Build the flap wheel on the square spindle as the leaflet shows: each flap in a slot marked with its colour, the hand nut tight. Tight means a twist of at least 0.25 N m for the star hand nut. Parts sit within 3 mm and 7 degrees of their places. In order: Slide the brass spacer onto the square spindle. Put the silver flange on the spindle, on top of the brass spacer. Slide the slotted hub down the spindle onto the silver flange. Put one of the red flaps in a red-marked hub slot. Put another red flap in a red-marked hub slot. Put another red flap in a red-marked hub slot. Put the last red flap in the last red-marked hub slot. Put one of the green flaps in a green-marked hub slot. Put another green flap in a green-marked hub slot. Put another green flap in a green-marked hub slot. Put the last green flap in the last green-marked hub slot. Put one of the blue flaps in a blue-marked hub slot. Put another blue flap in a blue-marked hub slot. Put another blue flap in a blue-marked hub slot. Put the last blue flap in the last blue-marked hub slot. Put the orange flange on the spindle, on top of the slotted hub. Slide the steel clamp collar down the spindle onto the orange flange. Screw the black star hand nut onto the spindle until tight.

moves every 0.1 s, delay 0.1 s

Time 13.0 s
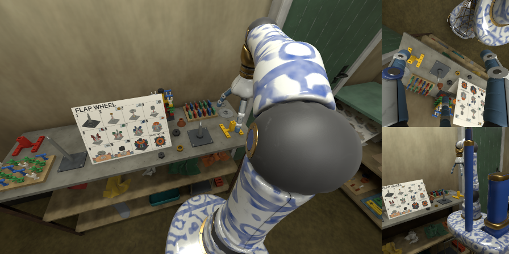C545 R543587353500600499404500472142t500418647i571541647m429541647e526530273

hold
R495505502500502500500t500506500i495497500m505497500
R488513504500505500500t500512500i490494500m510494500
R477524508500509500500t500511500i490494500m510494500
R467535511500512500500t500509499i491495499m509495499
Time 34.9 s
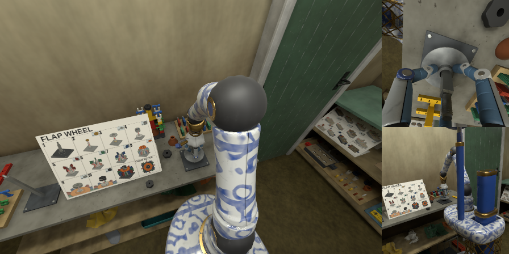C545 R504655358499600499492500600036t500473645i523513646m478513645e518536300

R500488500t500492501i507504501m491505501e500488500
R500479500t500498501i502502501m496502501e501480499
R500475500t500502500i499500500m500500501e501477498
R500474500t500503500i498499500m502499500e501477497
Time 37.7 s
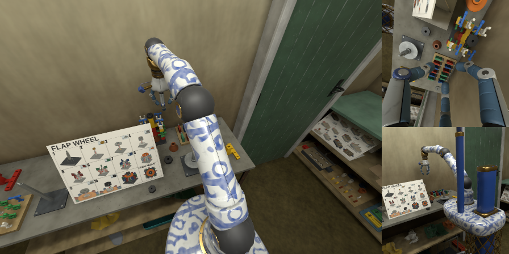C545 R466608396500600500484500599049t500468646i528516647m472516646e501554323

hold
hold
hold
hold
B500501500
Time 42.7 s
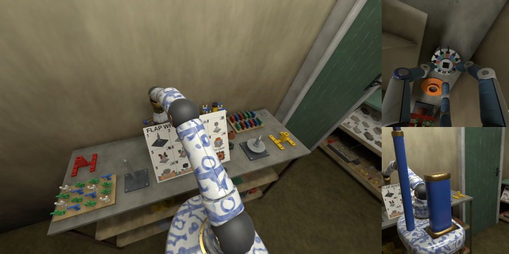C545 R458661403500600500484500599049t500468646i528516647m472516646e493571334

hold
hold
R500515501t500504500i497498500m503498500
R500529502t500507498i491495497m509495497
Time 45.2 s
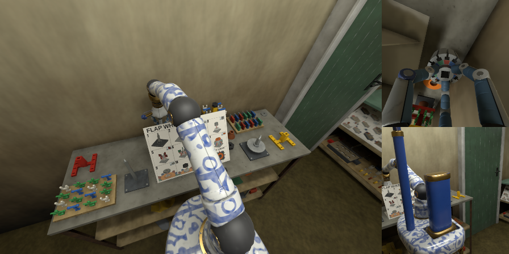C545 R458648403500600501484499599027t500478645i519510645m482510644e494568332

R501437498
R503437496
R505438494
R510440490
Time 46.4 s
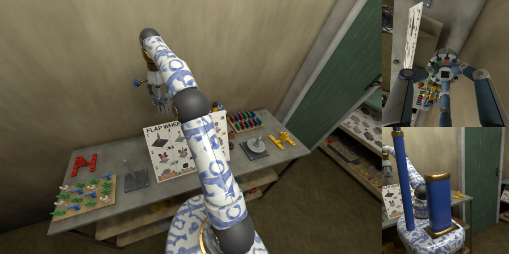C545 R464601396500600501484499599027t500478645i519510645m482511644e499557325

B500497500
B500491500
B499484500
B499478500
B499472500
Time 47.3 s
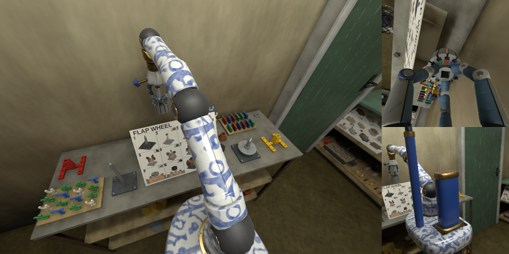C545 R464601396500600500484500599027t500478645i519510645m482511644e499557325

B498446500
B497443500
B497440500
B497438500
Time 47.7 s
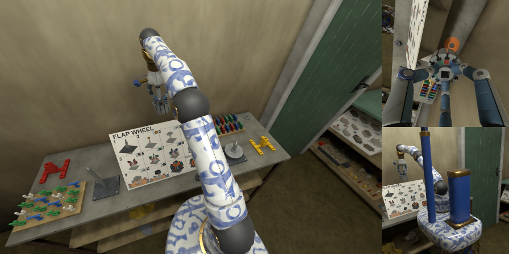C545 R464601396500600500484500599027t500478645i519510645m482511644e499557324

Ri468484478 B498436500
B498436500
B497436500
B497437500
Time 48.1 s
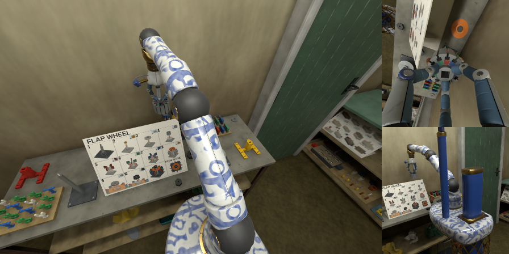C545 R464601396500600500484500599027t500478645i519511645m482510644e499557325

B497438501
B498440500
B498443500
B498447500
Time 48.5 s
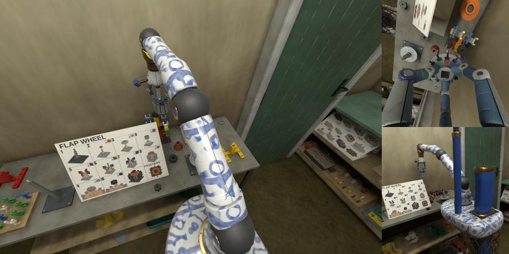C545 R464601396500600500484500599027t500478645i519511645m482510644e499557325

B498451500
B498456500
B498461500
B498466500
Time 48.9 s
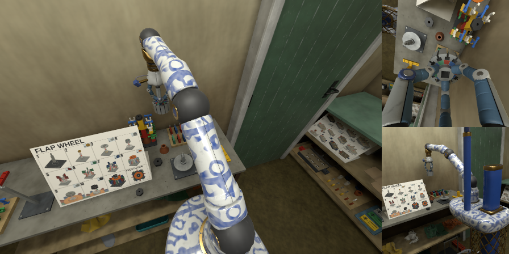C545 R464601396500600500484500599027t500478645i519511645m482510644e499557324

B499472500
B499479500
B500485500
B500492500
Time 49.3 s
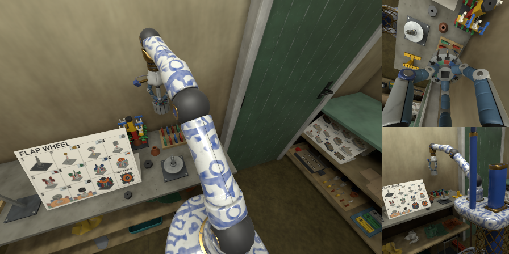C545 R464601396500600500484500599027t500478645i519511645m482510644e498557324

hold
hold
hold
hold
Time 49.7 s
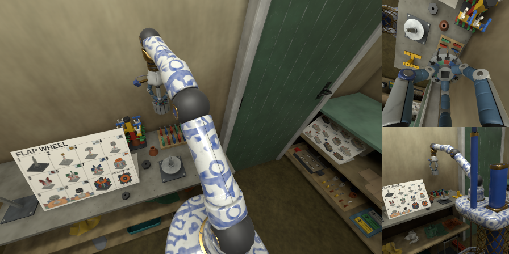C545 R464601396500600500484500599027t500478645i519511645m482510644e499557325

R502503492500501500500
R504508481500503500500
R507514467500505500500
R510519458500506500500
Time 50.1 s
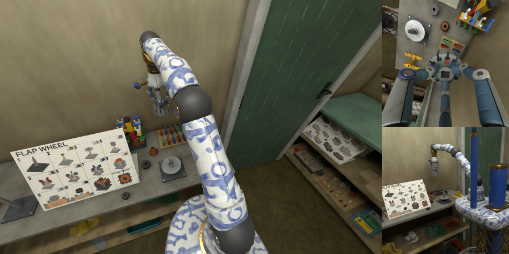C545 R464603393500600500486500599027t500478645i519511645m482510644e501552320

R512523452500506500500
R512524450500506500500
R512525449499506500500
R512526450499506500500
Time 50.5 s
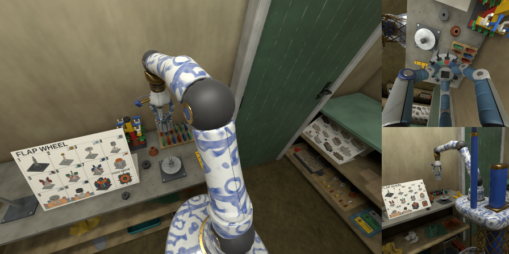C545 R469613374500600501495499600027t500478645i519511645m482510644e508539302

R511527453499506500500
R510528457499506500500
R507528471499505500500
R504525486499504500500
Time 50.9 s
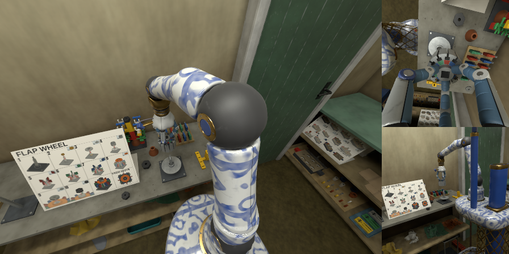C545 R473626354500600501504499600027t500478645i519511645m482510644e513533289

R501518496
R500510499
R500503500
R501500500
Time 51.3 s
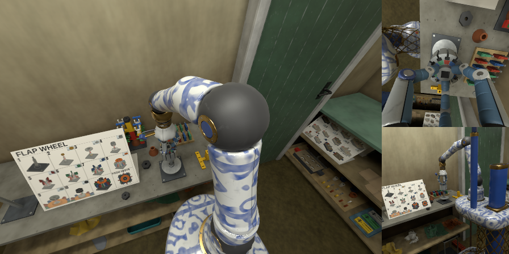C545 R474634350500600501507499600027t500478645i519511645m482510644e513534289

R501499500
hold
hold
R501501499501502500500
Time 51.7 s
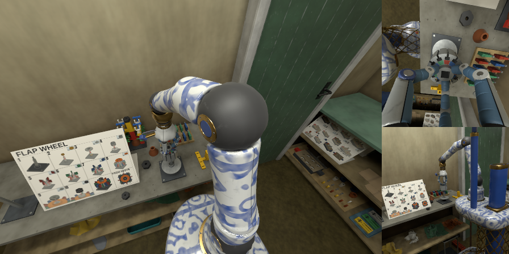C545 R474635350500600500507500600027t500478645i519511645m482510644e513534289

R501503499
R501502499501502500500
R501501500
R501504500
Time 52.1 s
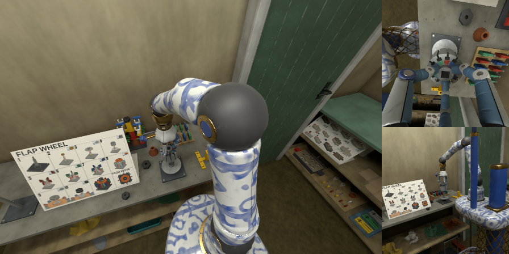C545 R474636350500600502510498599027t500478645i519511645m482510644e513534289

R500508500
R500506500
hold
hold
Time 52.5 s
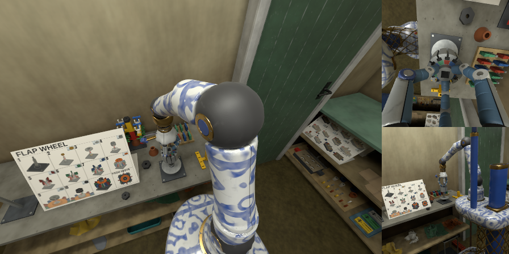C545 R474639350500600502510498599027t500478645i519511645m482510644e512534290

hold
R500510500
R500523500
R500532501
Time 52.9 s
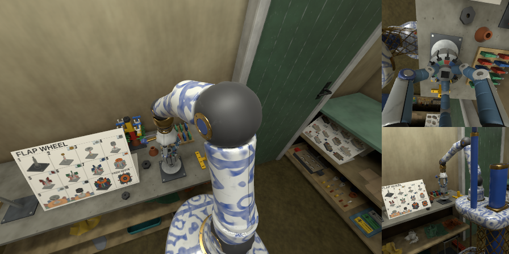C545 R474642350500600502510498599027t500478645i519511645m482510644e512534291

R500533501
R500529500
R501523499t500519491i475487485m523487486
R501513500t500507497i491495496m509495496
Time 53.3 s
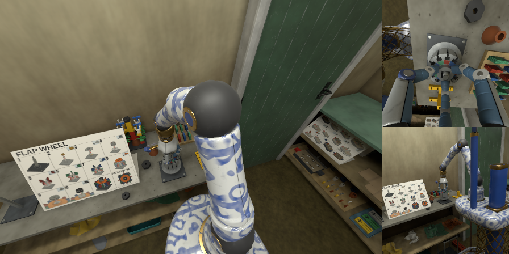C545 R474655350500600501510499599027t500479644i519511645m482511644e507538298

R501511500t500498501i500499500m500499500
Ri501500500m499500500
Rt500498500i501501500m499500500
Rt500498500i501501500m498501500
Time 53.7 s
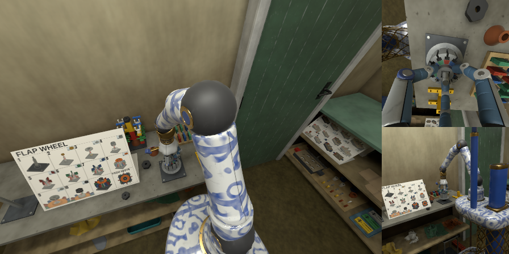C545 R474658351500600502510499599031t500476645i521512645m480512645e506539300

Rt500495500i504502500m495503500
R500499500t500492502i506503501m493504501
R500489499t500491502i506504501
R500476499t500495502i501501501m499501501
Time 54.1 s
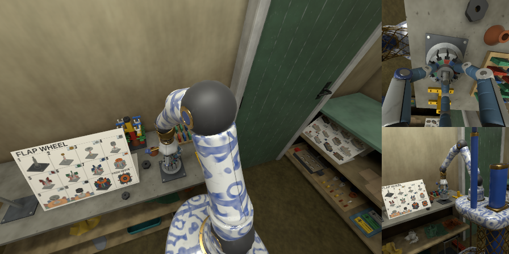C545 R474658350500600502510499599042t500471645i525514646m475514645e506539300

R500471502501505501500t500506501i496498501m506497501
R499474508501512501500t500507500i496497500m504498500
R496484522502520501500t500511496i487493495m512493495
R493494537502526502500t500503500i497498500m502499500
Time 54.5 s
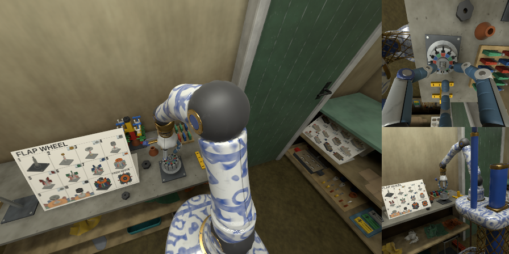C545 R474647353499600503521497598036t500474647i523513646m478513646e509536295

R491502549502529503500t500503501i498499501m502499501
R490506554503530503500i501500503
R490509556503529503500t500505498i493496497m506496498
R489512556503529504500t500517492i478488488m520488489
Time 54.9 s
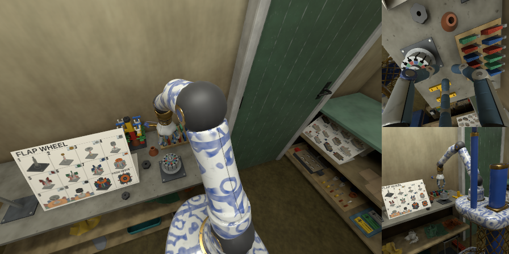C545 R470648373498600507560495580028t500478647i519511647m481511646e503541305

R491518551503529505500t500500501i501500500m499500501
R492524542504529505500t500495503
R495528526503525504500
R498531511502520503500
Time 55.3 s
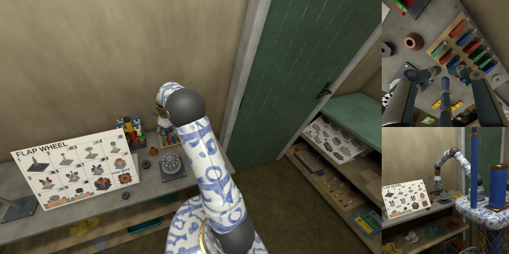C545 R467656393497599511587497549021t500480646i515509645m484509646e495553318

R500524502502512502500
R500515500
R500507499
hold
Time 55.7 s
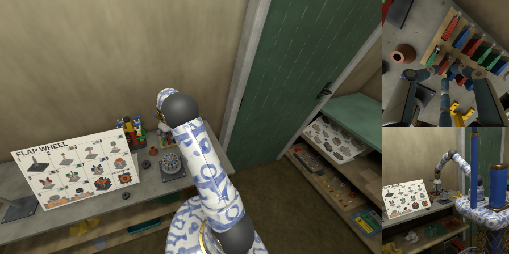C545 R466665394496599513593499535026t500479647i518510646m482510647e492558322

hold
R500500500
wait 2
R502506499
R504512499
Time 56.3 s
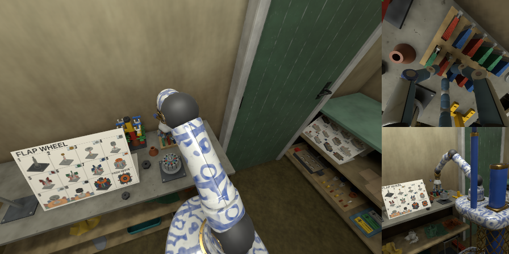C545 R467665394496599514593499536026t500479647i518510646m482510647e492558322

R503514499
R501511499
R500508499
R500506500t500503500i498500501m503499500
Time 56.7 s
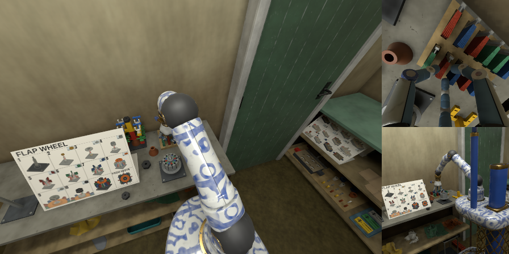C545 R467671394496599514593499536026t500479647i518510646m482510647e491560323

R501504501t500506500i496498501m504498500
R501503500i496498500m505498500
R500501500t500504498i495497498m504497498
Rt500509495i488493493m512493493
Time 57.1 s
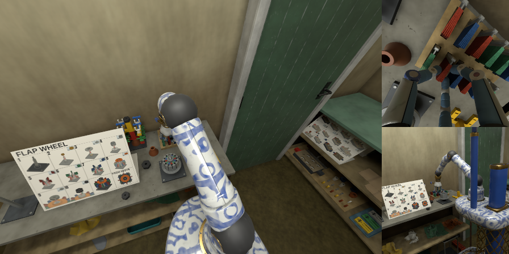C545 R468672394496599514593499536019t500483647i516509647m485509647e491561324

R500500500t500513493i484491490m516490490
Rt500514493i484490490m517490490
R501498500t500520489i481486486m519487486
R501490500i484487488m517487487
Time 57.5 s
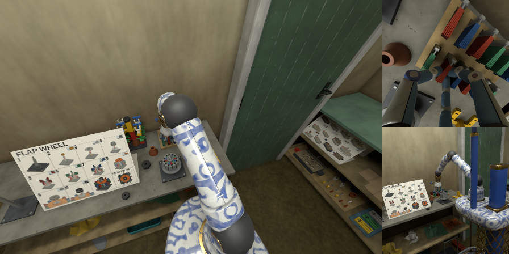C545 R467673394496599514593499536009t500485646i509507643m492507644e491561324

R501479500i486487490m514488489
R500462500500500501500t500518491i489488492m512488491
R500449499t500517491i491488493m510488492
R501442496499501501500t500516492i493489494m509489493
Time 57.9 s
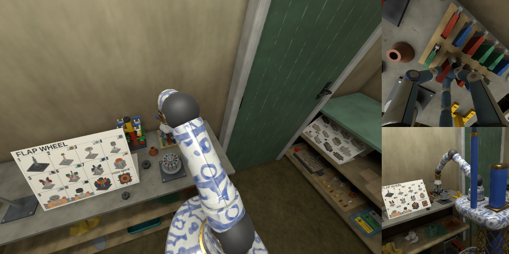C545 R468664394495599514593499536007t500485646i507507643m493507643e493557321

R502442490t500514493i494489495m507489494
R505449476499500501500t500513493i491492493m510492493
R509460460499500501500t500512494i491493494m508493494
R512473448498500501500t500511495i493494495m507493495
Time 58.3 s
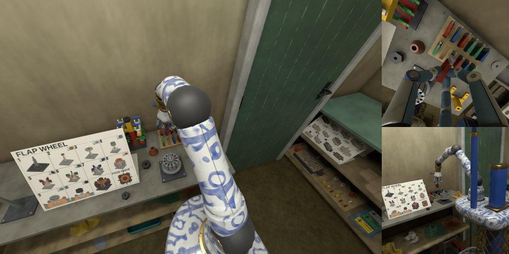C545 R469641389494599514594501535007t500484646i508506644m493507643e499546310

R513485442498500501500
R513494440t500510495i494494496m506494496
R514499438498501501500i495495496m505494496
R514503438t500509496m504494497
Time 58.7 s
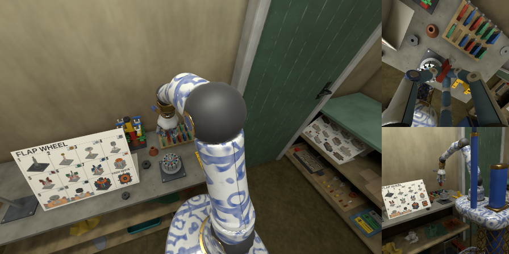C545 R473633366492599513594503535008t500484646i507507643m493507643e509535292

R513507440498500501500i496495497
R512513447498500501500
R510519457
R506526474498501500500
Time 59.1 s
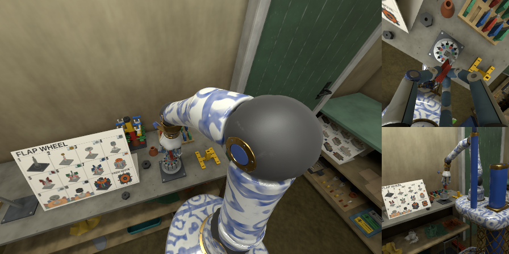C545 R478636342490599512594505534008t500484646i508507643m493507644e521531276

R502529490m504495497
R500523499i496496497
R500513500499500501500
R500505499
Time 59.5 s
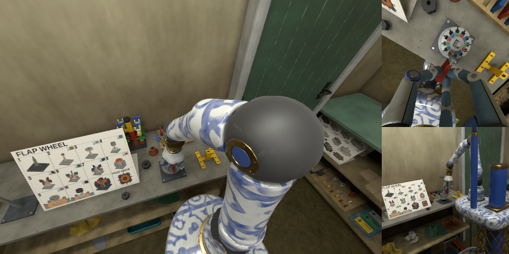C545 R480647335490599511594506533008t500484646i508507643m493507644e520531277

R500502500
hold
hold
hold
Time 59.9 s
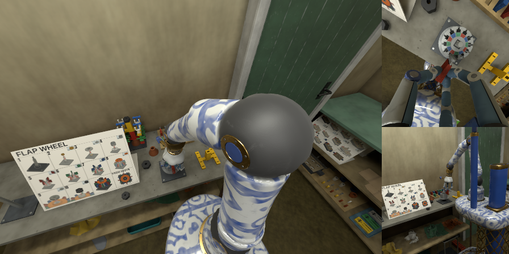C545 R480648335489599510594507533008t500484646i508507643m493507644e519531278

R500503501499499500500
R499506501499498500500
R499506501499498500500
R500505500
R500506500
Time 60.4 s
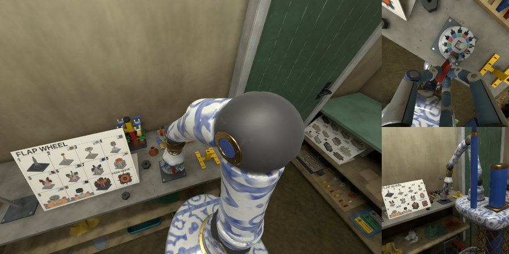C545 R480650335489599509593507535008t500484646i508507643m493507644e517531280

R500507500
R500505501
hold
hold
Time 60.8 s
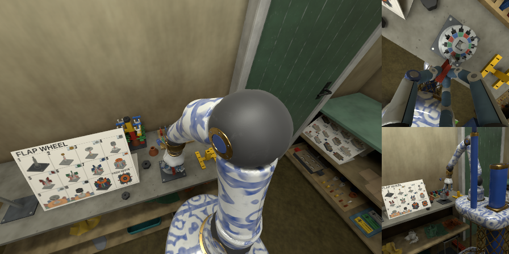C545 R480653335489599508593508535008t500484646i508507643m493507644e516532282

hold
R499508500
R499517500
R499521500500501500500
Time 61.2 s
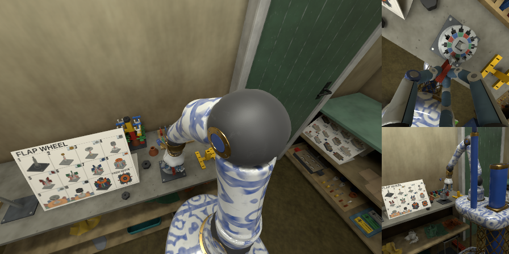C545 R479654336489599508593508535008t500484646i508507643m493507644e515532283

R500519500
R501514500t500510495m505494496
R500508501
R500503500
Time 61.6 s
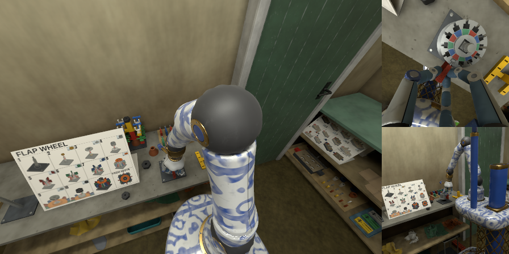C545 R479662335489599508593508535008t500484646i508507643m493507644e510534288

Ri495495497m506493496
Rt500511494i494494496m507492495
Rt500512494i493493496
Rt500509496i495495497m506494496
Rt500503499i498498499m502498499
Rt500499500i501500500m499500500
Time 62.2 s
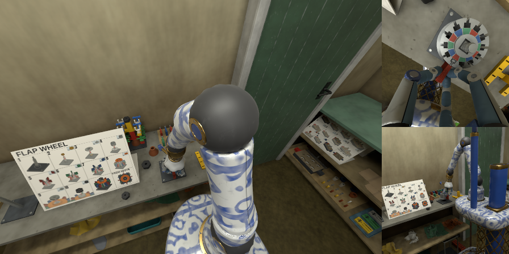C545 R479662335489599508594508535008t500485646i507507643m493507643e510534289

R500500499t500499500i502501500m499501500
R501500498t500498500i502501500m498501500
R501499497t500498499i503501500m498501500
R501496497t500495500i506503501m493503501
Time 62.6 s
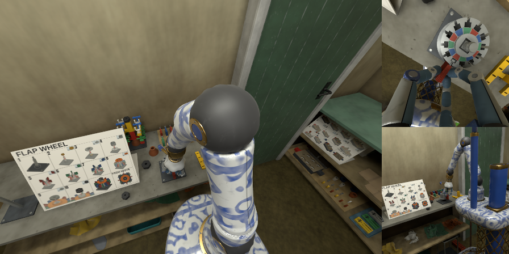C545 R479662335489599508593508535012t500482646i509508643m492508643e510534288

R501491497t500495500i508503502m492503502
R501488497i508503502m492502502
R501485498i506501502m494501502
R501483501t500502501i502500502m497500502
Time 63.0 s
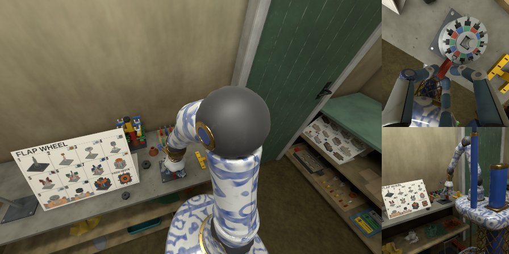C545 R480659334489599508593508535025t500477646i516511645m484511645e512533285

R504480505t500505498i495496498m505496498
R508478512500500499500t500502500i500500501m500500501
R518486527501500499500
R527496542501500498500
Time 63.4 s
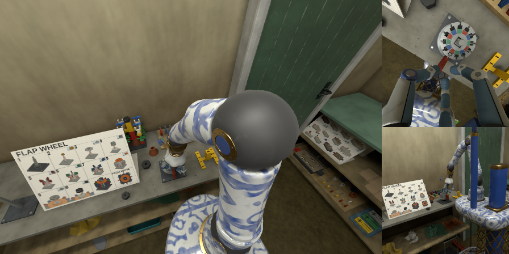C545 R482651336489599509593507535022t500480646i516509645m484509645e517531280

R532503552501500498500m499501500
R530506557502500498500
R520508561502500498500
R507509564502500498500
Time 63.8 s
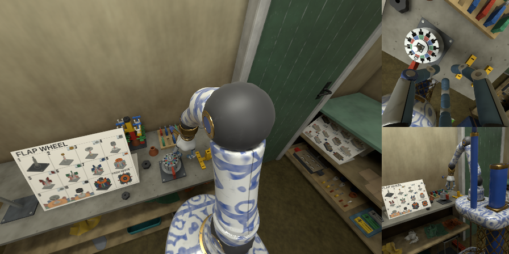C545 R494651356491599510594505535027t500479646i519511647m482511647e514534291

R492509564502500498500
R480508562503500498500
R472510558
R471514552503499499500
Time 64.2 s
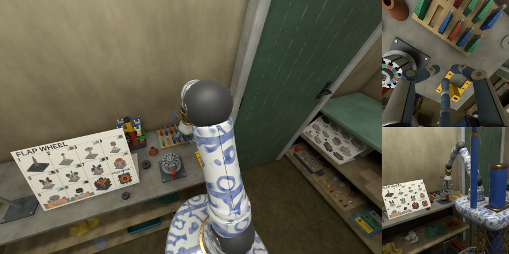C545 R493654382494599511594502535027t500479646i519511647m482511646e506544310

R479520536503499499500
R487523519
R494519507502500500500
R498512502
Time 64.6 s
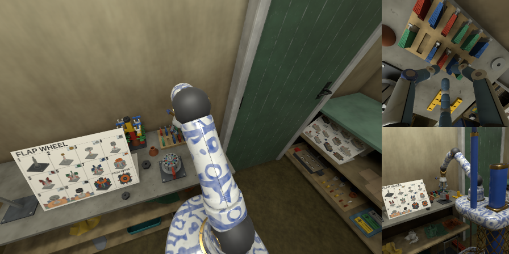C545 R485662398496599513593499536027t500479646i519511647m482511646e499555323

R499506500
hold
hold
hold
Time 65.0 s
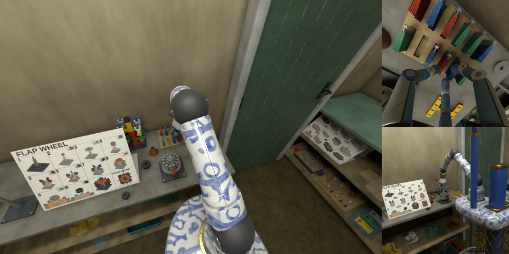C545 R484666399496599514593499536027t500479646i519511647m482511646e498557324

R499511499
R499520499
R499518500
R500510500t500503500i497498500m502498500
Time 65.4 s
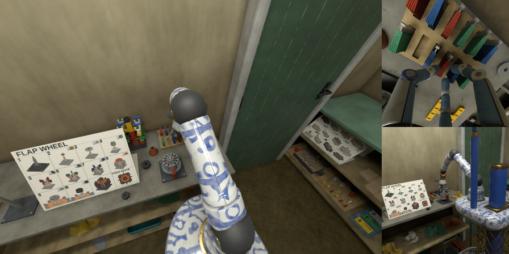C545 R484670399496599514593499536027t500479646i519511647m482511646e497559326

R501505500t500505500i495497500m504497500
hold
Rt500503499i496497498m504498499
R500500500t500510495i486492492m513493493
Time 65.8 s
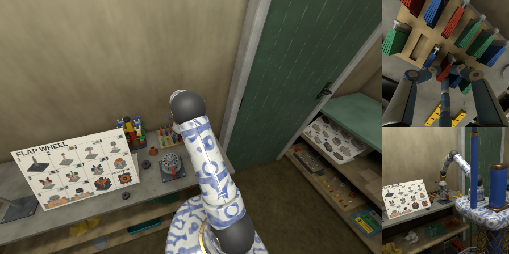C545 R484673399496599514593499536019t500483647i515509647m484509647e497560327

Rt500517491i478487486m521488486
Rt500517491i480488487m520488487
R500498500t500518491i485488489m514489490
R501490500i489488491m511490492
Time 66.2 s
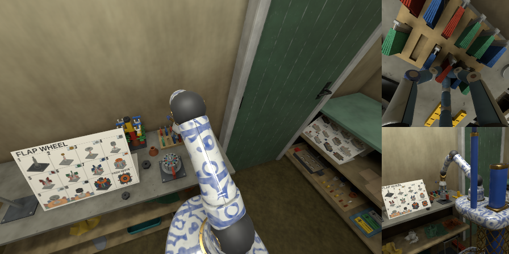C545 R484673399496599514593499536007t500485645i507507643m493506643e497560327

R501479500500499500500t500516492i490488492m509490493
R501467498499491499500t500515492i491488492m508490493
R501461495498481498500t500514492i492489493m507490494
R503461482497471497500t500513493i493489494m506491495
